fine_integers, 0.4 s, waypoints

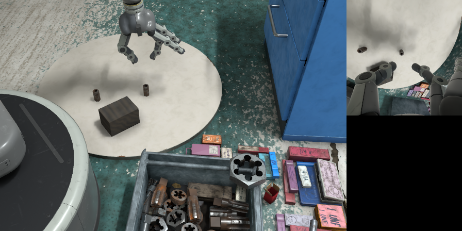R 638 174 190, 8 -4 -100, 89 -45 9, 40, tips 0 -33 176, 30 124 157, 0 30 178, -30 124 157. Camera 102 -667 929, 43 55 -72, 78 -62 0
63769,17444,19030,26108,15989,711,3967,0,-3268,17608,3034,12438,15705,0,3029,17809,-3034,12437,15706

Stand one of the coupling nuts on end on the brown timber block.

63566,17275,9395,26110,15989,717,3999,0,-3252,17620,3034,12524,15621,0,3092,17807,-3034,12523,15621
